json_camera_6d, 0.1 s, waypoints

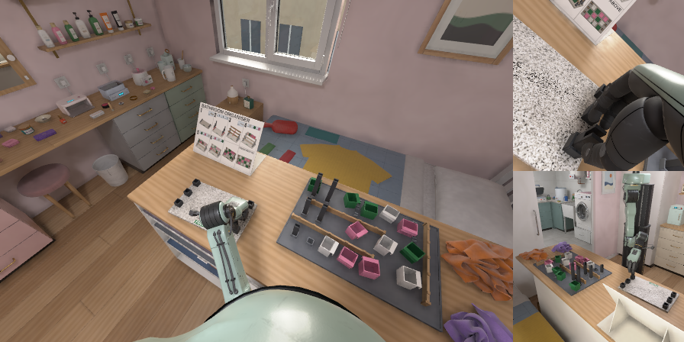R -90 204 834, 1 71 71, 37 -66 65, 30, tips 19 31 148, 31 81 149, 8 81 149, -13 49 78. Base. Camera 844, 0 -69 -73
{"arm": {"position": [-0.090, 0.204, 0.834], "rotation": [-0.930, -0.252, 0.269, 0.369, -0.662, 0.653], "gripper": 0.030, "thumb": [0.019, 0.031, 0.148], "index": [0.031, 0.081, 0.149], "middle": [0.008, 0.081, 0.149], "ring": [-0.013, 0.049, 0.078]}, "base": [0.000, 0.000, 0.000]}

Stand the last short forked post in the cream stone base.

{"arm": {"position": [-0.078, 0.188, 0.815], "rotation": [-0.930, -0.251, 0.270, 0.368, -0.661, 0.654], "gripper": 0.031, "thumb": [0.020, 0.031, 0.149], "index": [0.031, 0.081, 0.149], "middle": [0.008, 0.081, 0.149], "ring": [-0.013, 0.049, 0.079]}, "base": [0.000, 0.000, 0.000]}
